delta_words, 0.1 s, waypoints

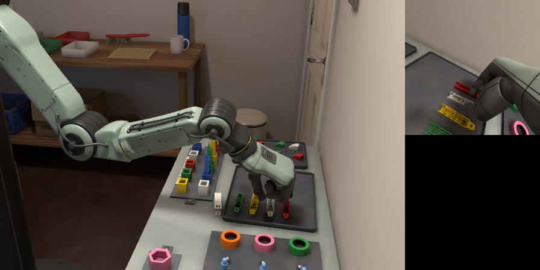R 168 566 873, 4 97 24, 99 0 -16, 11, tips 20 35 149, 20 77 150, 8 53 89, -13 48 80. Base. Camera 617, 0 42 91, 100 -1 0

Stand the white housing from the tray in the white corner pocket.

R left 1 down 12 away 4 tipaway 0 open 1t500500500i500499500m500500499r499500500 B500500499
